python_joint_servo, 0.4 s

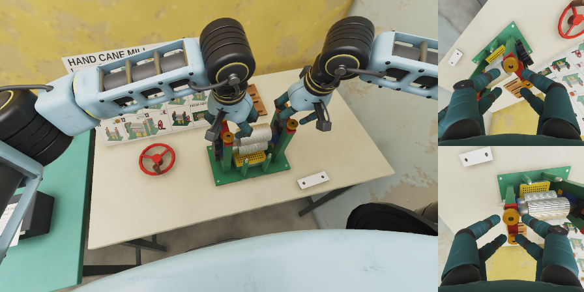R joints 85 80 -85 134 -101 84 151, 394 -275 234, 20 -1 -98, 10 100 1, 33, tips 18 -24 131, 19 24 131, -19 15 128, -19 -15 128. L joints 79 2 -79 97 -109 95 143, 391 -113 252, 16 -13 -98, 63 78 0, 32, tips 18 24 131, 19 -25 131, -19 -23 131, -19 24 131. Torso joints 767. Base. Camera 119 -18 650, 48 -11 -87, -23 -97 0
right.servo_j([1.480, 1.393, -1.491, 2.345, -1.766, 1.468, 2.627])
right.gripper.move(0.033)
right.move_thumb(0.018, -0.024, 0.131)
right.move_index(0.019, 0.024, 0.131)
right.move_middle(-0.019, 0.015, 0.128)
right.move_ring(-0.019, -0.015, 0.128)
left.servo_j([1.384, 0.029, -1.372, 1.690, -1.909, 1.657, 2.495])
left.gripper.move(0.032)
left.move_thumb(0.018, 0.024, 0.131)
left.move_index(0.019, -0.025, 0.131)
left.move_middle(-0.019, -0.023, 0.131)
left.move_ring(-0.019, 0.024, 0.131)
torso.move(0.767)
base.move(0.000, 0.000, 0.000)

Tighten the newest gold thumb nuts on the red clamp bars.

right.servo_j([1.450, 1.431, -1.441, 2.286, -1.575, 1.385, 1.554])
right.gripper.move(0.032)
right.move_index(0.019, 0.024, 0.132)
right.move_middle(-0.019, 0.024, 0.131)
right.move_ring(-0.019, -0.023, 0.130)
